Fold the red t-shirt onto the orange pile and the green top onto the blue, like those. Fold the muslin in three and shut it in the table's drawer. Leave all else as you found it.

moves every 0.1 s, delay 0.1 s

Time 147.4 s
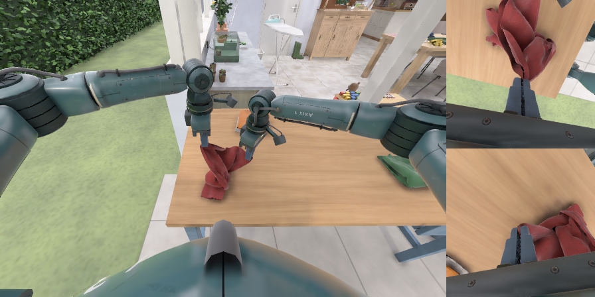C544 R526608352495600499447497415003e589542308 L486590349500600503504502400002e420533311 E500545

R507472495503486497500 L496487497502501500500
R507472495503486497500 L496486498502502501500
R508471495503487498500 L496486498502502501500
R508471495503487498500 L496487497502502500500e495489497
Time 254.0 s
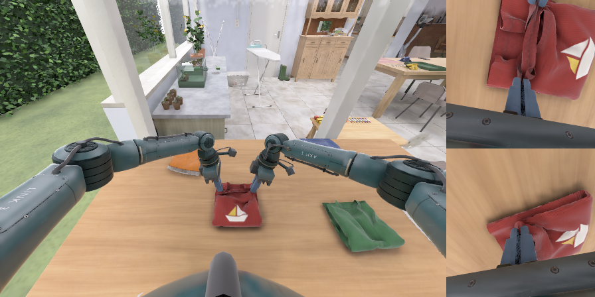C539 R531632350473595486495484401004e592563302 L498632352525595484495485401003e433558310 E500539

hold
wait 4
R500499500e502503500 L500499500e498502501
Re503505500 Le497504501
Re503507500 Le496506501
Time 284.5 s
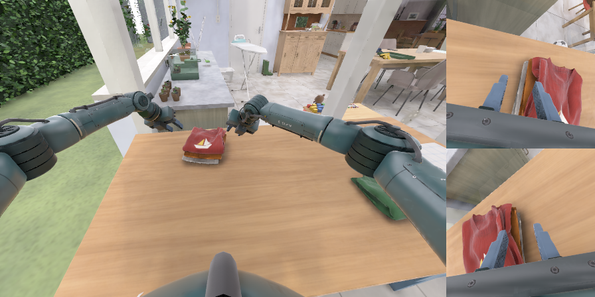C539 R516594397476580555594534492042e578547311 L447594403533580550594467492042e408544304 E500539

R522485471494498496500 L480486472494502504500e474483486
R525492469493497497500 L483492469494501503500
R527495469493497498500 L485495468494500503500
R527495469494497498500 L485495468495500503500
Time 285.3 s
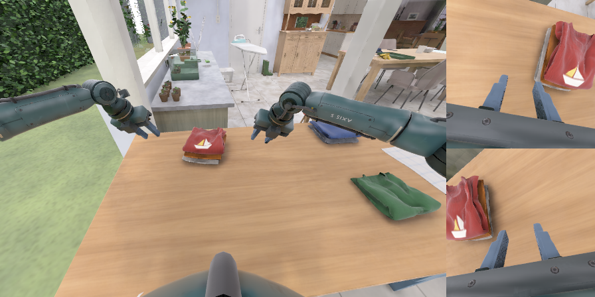C539 R538587370479590539597525494042e605541298 L433587376526590536597474494042e387536288 E500539

R527495468493498498500 L485495467494500503500e484491480
R527494468494497498500 L485494467494501503500
R527494469494497498500 L485494468494501503500
R525495472494498499500 L485495470495500502500
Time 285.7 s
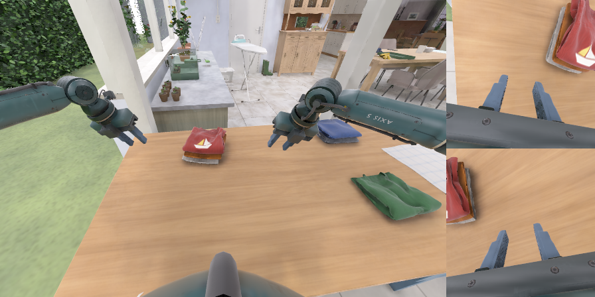C539 R550585357481593530598522496042e615539289 L426585362522593528597478496042e380533280 E500539

R515497482496498499500 L491497482497500501500
R505499494 L497499494
hold
R500501501
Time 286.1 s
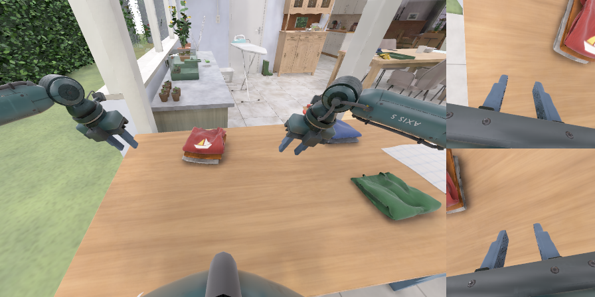C539 R554584352481594527598521497042e618539286 L424584357521594526598479496042e378533276 E500539

R498501502501501500494 L502500502500500500495
R487503515505502501500 L512503515504499499500
R474505530509504503493 L523505529509498497494
R468507536511505503500 L528507535511498495500
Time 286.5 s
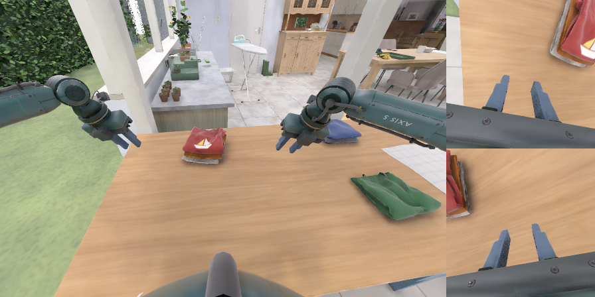C539 R548585359480592534597523495031e614540290 L429585363523592532597477496031e381534280 E500539

R468506536512505503494 L528506535511498495494e514503519
R468505536512504503500 L528505534512497495500e515502519
R468506537512504504494 L528505535512497495495
R468505537513505504500e472507519 L527507535511498495500
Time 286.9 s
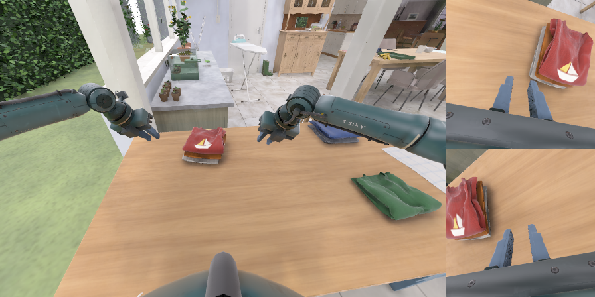C539 R534587374479584550596528493019e604543299 L441587378528584547596471495020e387535288 E500539

R468505536513505503495e472506517 L527506535512498495494
R468505536512505503500 L528505534512497495500
R469506536512505503495 L528506534511497496495
R468505536512505503500 L528504535512498496500
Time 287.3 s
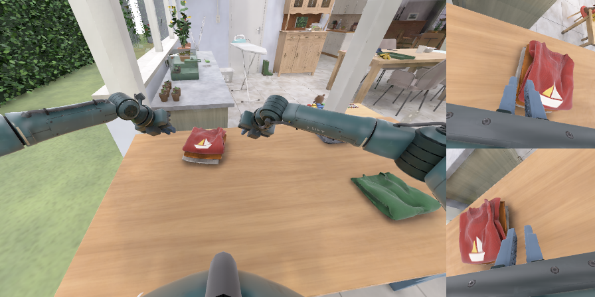C539 R521590390480573565594534492008e590547307 L453590393531573561594466494007e396540297 E500539

R469505534512504503500 L526505534511498495500
R472507528508503502500 L522508529507498497500
R476510521 L519511523
R477510518 L517512521
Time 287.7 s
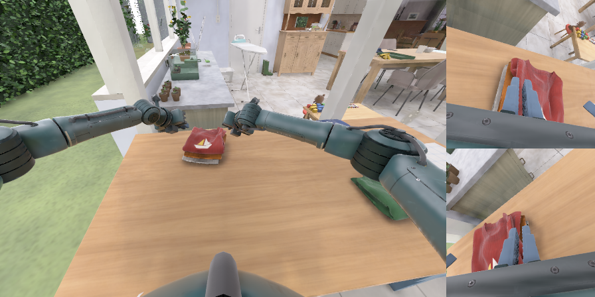C539 R508593402481565574592537491008e574551311 L463594406532565569592463492007e408545304 E500539

R477511517 L516513520
R477512517 L516513520
R479511516 L516512519
R487509510 L510510513
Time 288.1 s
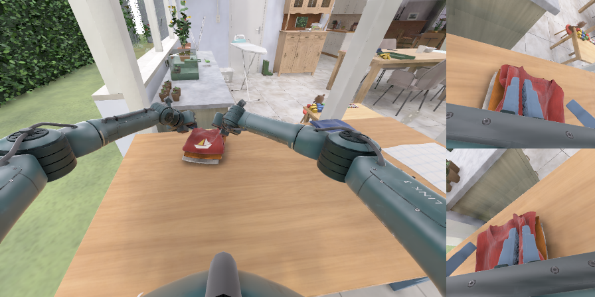C539 R499598410481565574592537491008e557553312 L470599415532565569592463492007e422550309 E500539

R496508504 L503508505
R501508501 L499508501
R501508501 L500508501
R500508502 L500508502
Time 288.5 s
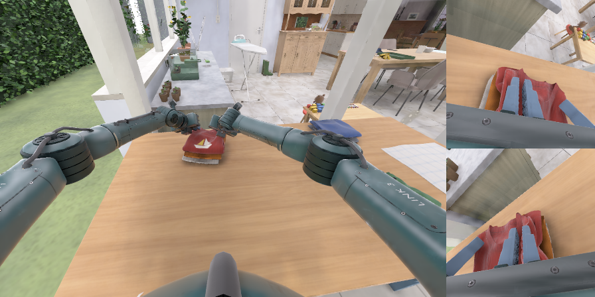C539 R498602411481564574592537491008e554555312 L471603416532565569592463492007e425553310 E500539

R500508501 L500507501
R500508501 L500508501
R501508501 L499508501
R503506502 L498505501
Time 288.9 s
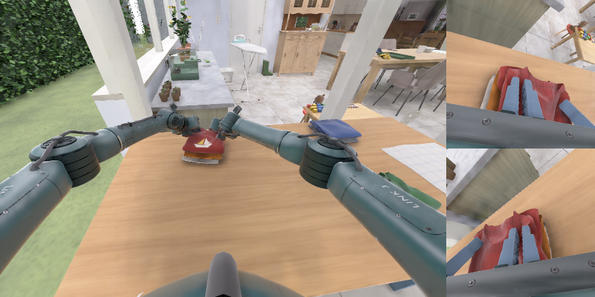C539 R498605411481564574592537492008e552557311 L471606417532565569592463492007e427555310 E500539

R506503503 L496503502
R507502503 L495503502
R507502503 L495503502
R506502503 L495503502
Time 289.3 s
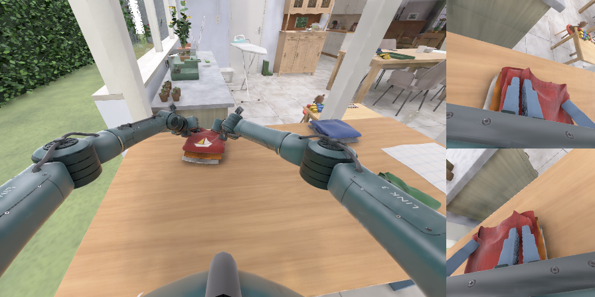C539 R500606412481564574592538492008e553557312 L469606417532564569592463491007e427556310 E500539

R506502503 L495504502
R506502503 L495504501
R507501502 L494503501
R507497501 L492499500
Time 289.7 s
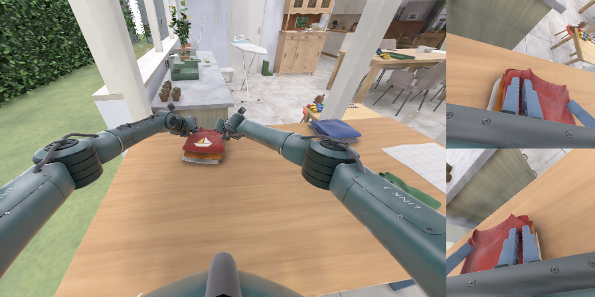C539 R503606413481564574592538492008e555557312 L468606418533564569592463491007e427556310 E500539

R509492500 L490494499e490492499
R509489498 L490490499
R510488496 L492488497
R513488490 L489487490
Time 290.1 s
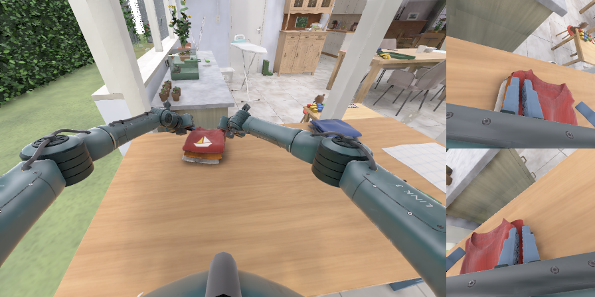C539 R507602412481564574592537491008e562555312 L464602417532565569592463492007e422553309 E500539

R516487483 L485486483
R518486479 L484486479
R518486478 L485487478
R518487479 L485486479
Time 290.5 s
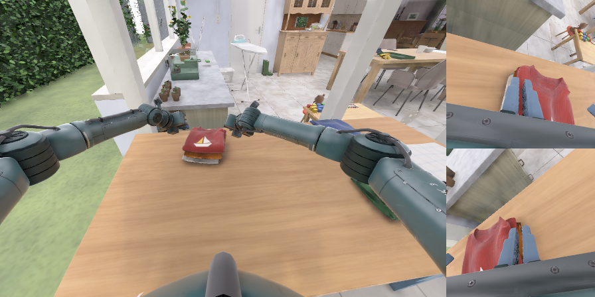C539 R515596404481564574592537491008e577552310 L457597409532565569592463492007e408547304 E500539

R517486479 L485486480
R517486479 L485486480
R518487478499499500507 L484487478499501500507e475488482
R522491474494497499500 L481490473494502502500
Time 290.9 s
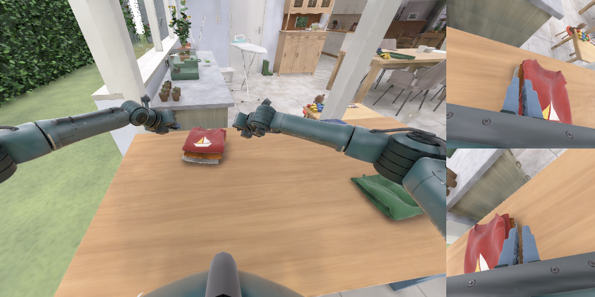C539 R522591394480565574592537492011e591549306 L451591399532565569592463492012e397543297 E500539

R525494468489496497511 L479494468489502504510
R525495465486495496500 L479495466487503505500
R525495465485494496507 L478495465487503506507
R526495465485494496500 L478495465486503506500
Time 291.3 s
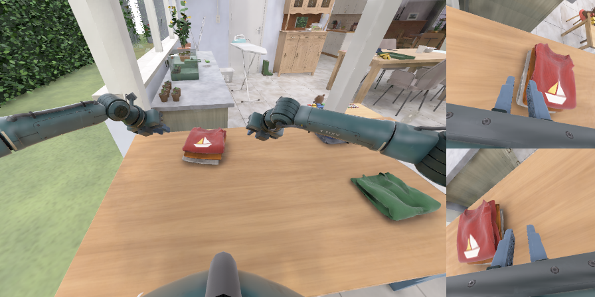C539 R533588380479578559595531492029e603544300 L441589385529578556595468495029e388539290 E500539

R527495464485494496507 L478494465486503506506
R526495464485494496500 L478494465486504505500e489488486
R526495464485494496506 L477494465486503505507
R526494464485494497500 L477494464486503506500
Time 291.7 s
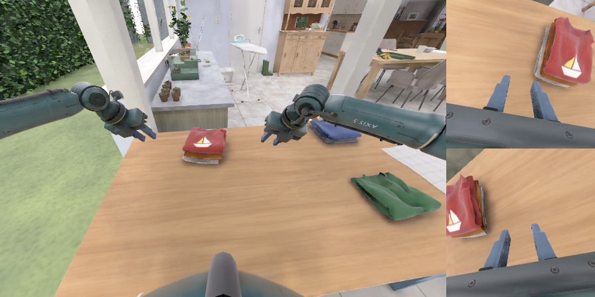C539 R545585364480590540597524494042e612539293 L431585370525589538597475496042e383534283 E500539

R525494467486495497500 L479495467487503506500
R515497479491497498500 L487496480491502503500
R505499493 L495499493496501501500
R500501500499499499500
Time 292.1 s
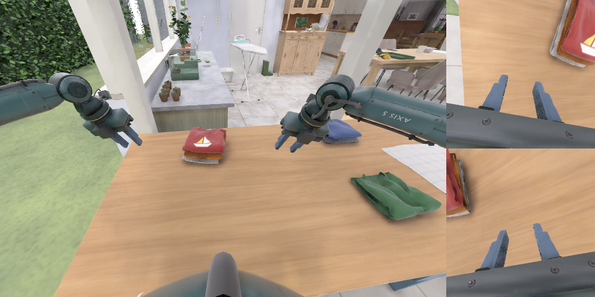C539 R551584355480594527598521496042e616538288 L426584360521594525598479496042e381533280 E500539

hold
R500500500500500500500
hold
B500499500
B500497500
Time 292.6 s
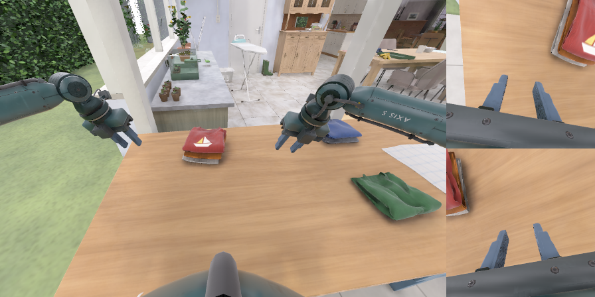C539 R551584355481594527598521496042e616538288 L426584360521595525598479496042e381533280 E500539

B500494501
B500492501
B500490501
B500487501
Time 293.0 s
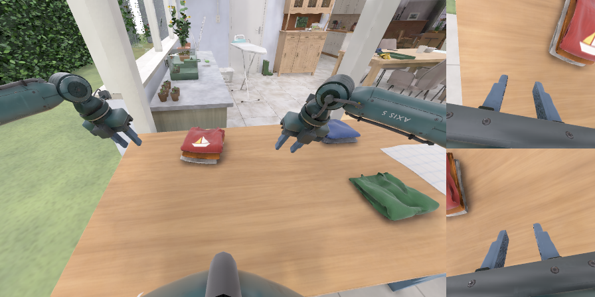C539 R551584355481594527598521496042e616538288 L426584360521595525598479496042e381533280 E500539

B500485501
B500483502
B500481502
B500479502
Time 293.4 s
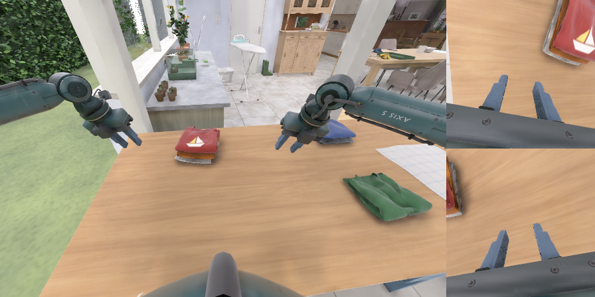C539 R551584355481594527598521496042e616538288 L426584360521594525598479496042e381533280 E500539

B500477502
B500475502
B500473503
B500471503
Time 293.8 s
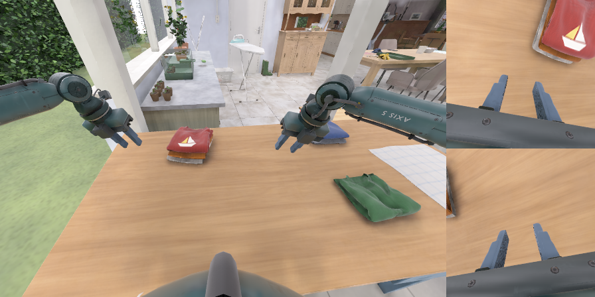C539 R551584355481594527598521496042e616538288 L426584360521594525598479496042e381533280 E500539

B500470503
B500469503
B500467503
B500465503
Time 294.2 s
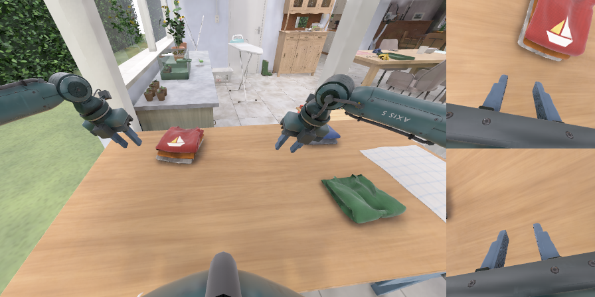C539 R551584355481594527598521496042e616538288 L426584360521594525598479496042e381533280 E500539

B500464503
B500464503
B500463504
B501462504
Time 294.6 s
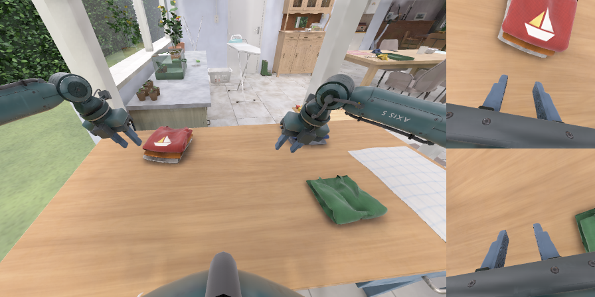C539 R551584355481594527598521496042e616538288 L426584360521594525598479496042e381533280 E500539

B501461504
B500460503
B500460504
B500460504
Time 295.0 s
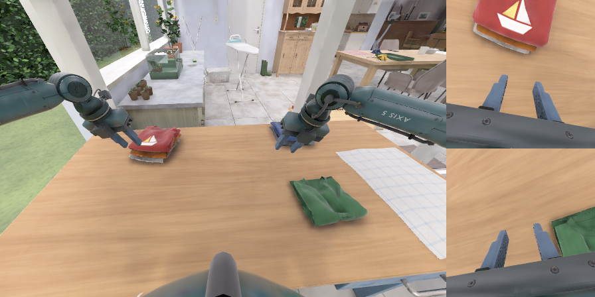C539 R551584355481594527598521496042e616538289 L426584361521595525598479496042e381533280 E500539

B500459504
B500459503
B500460504
B500460504
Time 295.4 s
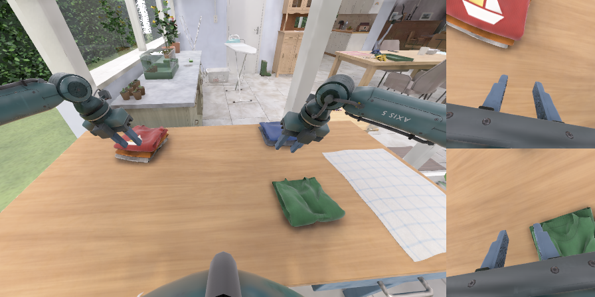C539 R551584355481594527598521496042e616538288 L426584360521595525598479496042e380533280 E500539

B500461504
B500461503
B500462503
B500462504
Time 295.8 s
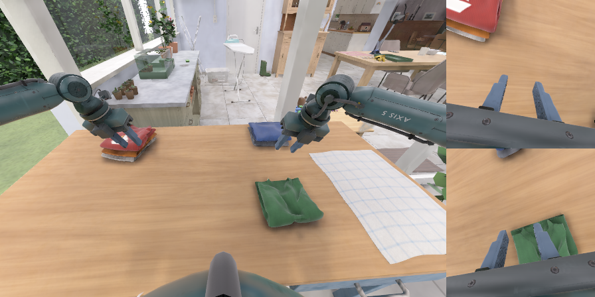C539 R551584355481594527598521496042e616538288 L426584360521595525598479496042e381533280 E500539

B500463504
B500465503
B500466503
B501467503
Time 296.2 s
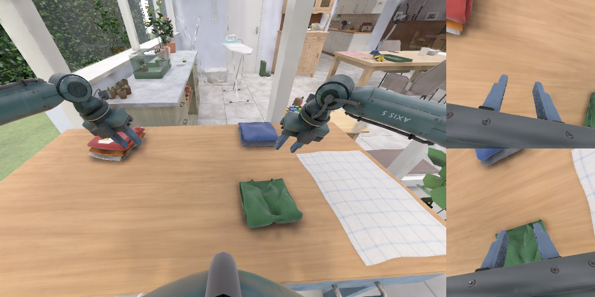C539 R551584355481594527598521496042e616538288 L426584360521595525598479496042e381533280 E500539

B501468503
B500470503
B500472503
B500474503
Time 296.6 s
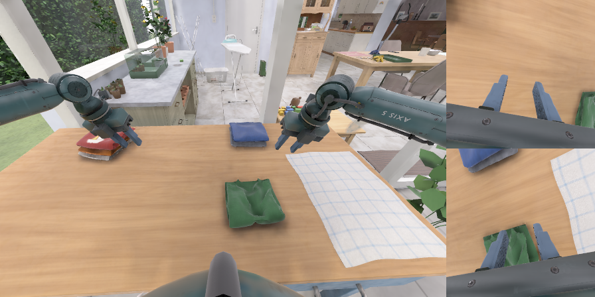C539 R551584355481594527598521496042e616538289 L426584361521595525598479496042e381533280 E500539

B500475502
B500477502
B500479502
B500481502
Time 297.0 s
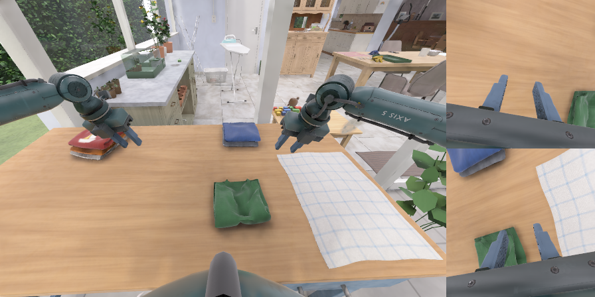C539 R551584355481594527598521496042e616538288 L426584360521595525598479496042e380533280 E500539

B500483501
B500486501
B500488501
B500490501
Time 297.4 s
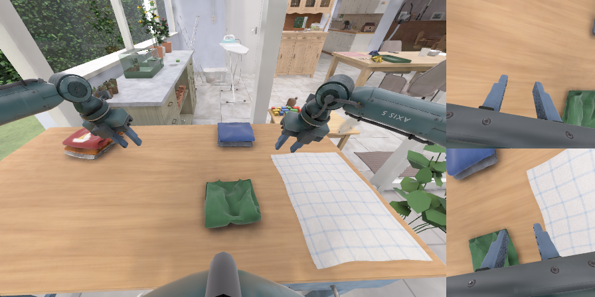C539 R551584355481594527598521496042e616538288 L426584360521595525598479496042e381533280 E500539

B500492501
B500495501
B500497500
hold
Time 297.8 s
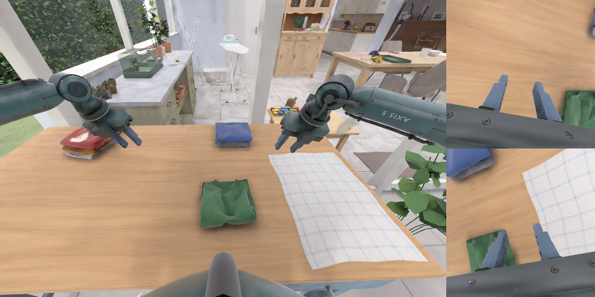C539 R551584355481594527598521496042e616538288 L426584360521595525598479496042e381533280 E500539

hold
hold
hold
B503496500
B508489500
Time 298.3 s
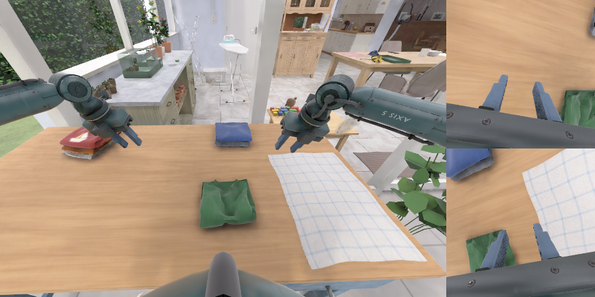C539 R552583355481594527598521496042e616538289 L426584361521594525598479496042e381533280 E500539

B513481500
B515479500
B512483500
B506491500
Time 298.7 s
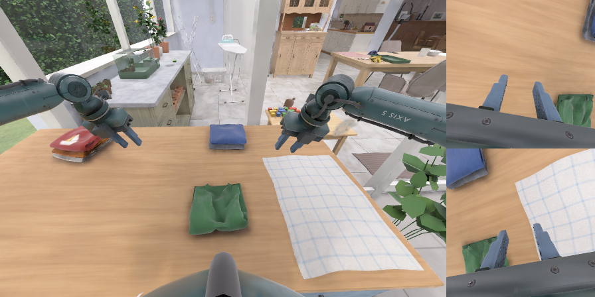C539 R551584355481594526598521496042e615538288 L425584360521595525598479496042e380532279 E500539

hold
hold
hold
hold
